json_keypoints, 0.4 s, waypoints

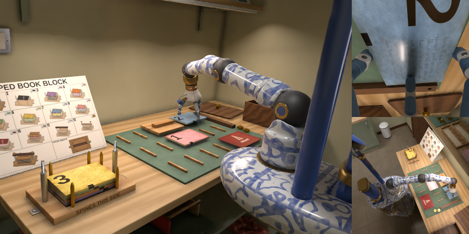R 676 -309 47, 2 -30 -95, 85 -50 17, 95, tips 0 -72 146, 69 41 146, -13 8 147. Base. Camera -265 873 508, 64 -71 -31, -72 -69 8
{"arm": {"points": [673.7, -273.2, 161.8, 627.0, -279.9, 37.2, 724.8, -338.0, 57.3], "thumb": [0.0, -71.9, 145.5], "index": [68.9, 40.8, 145.6], "middle": [-13.0, 7.7, 146.8]}, "base": [0.0, 0.0, 0.000]}

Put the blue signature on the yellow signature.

{"arm": {"points": [673.6, -273.2, 200.5, 633.5, -283.8, 77.3, 718.2, -334.1, 94.7], "thumb": [0.0, -64.8, 148.0], "index": [64.4, 35.8, 147.7], "middle": [-13.3, 7.8, 146.9]}}
